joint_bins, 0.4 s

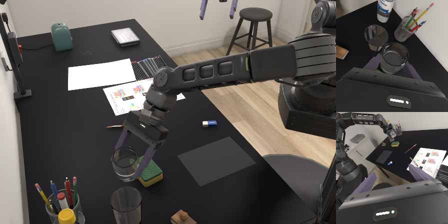R joints 59 32 66 100 9 69 96, 474 -95 293, -9 84 -54, 99 0 -16, 110. L joints -98 -41 -115 99 80 -55 102, 518 610 109, 30 48 -82, 95 -24 21, 71. Torso joints 499. Camera 163 1155 766, 31 -74 -60, -93 -38 -1

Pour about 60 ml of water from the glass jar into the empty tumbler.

128 128 128 128 128 128 128 255 162 119 156 109 180 147 78 141 128
